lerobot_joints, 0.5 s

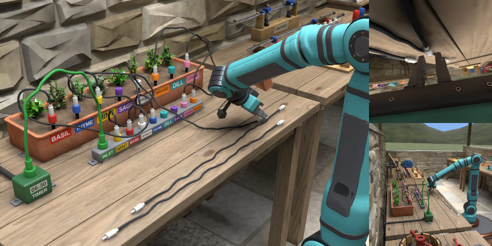R joints 10 -5 127 -50 73 118, 487 -242 830, -21 -71 -67, 96 -27 -1, 19. Camera -297 969 1527, 61 -65 -46, -72 -69 1
{"j1.pos": 9.9, "j2.pos": -4.7, "j3.pos": 127.4, "j4.pos": -50.4, "j5.pos": 73.1, "j6.pos": 118.4, "grip.pos": 17}

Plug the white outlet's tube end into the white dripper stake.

{"j1.pos": 10.1, "j2.pos": -2.9, "j3.pos": 126.5, "j4.pos": -50.6, "j5.pos": 72.4, "j6.pos": 119.0, "grip.pos": 17}
